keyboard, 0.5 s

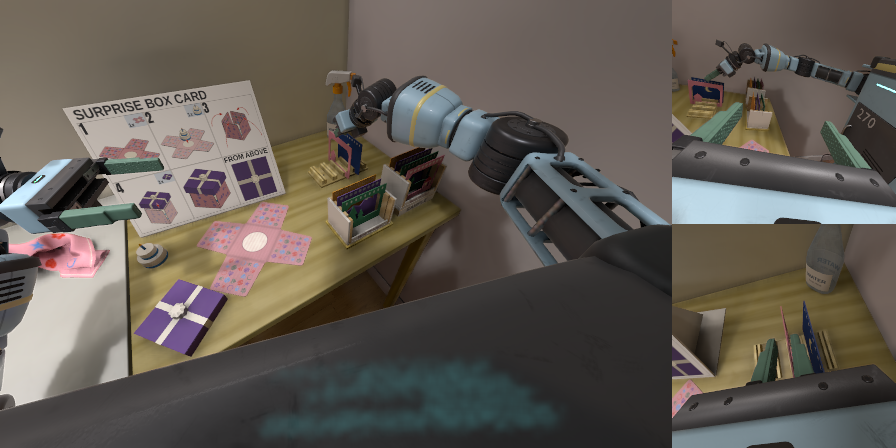R 17 356 685, -38 69 61, 85 0 53, 20. L -292 220 261, 96 7 25, 26 -6 -96, 110. Base. Camera 516, 0 76 65, 100 0 0

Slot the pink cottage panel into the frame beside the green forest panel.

R> a8 f14 w12
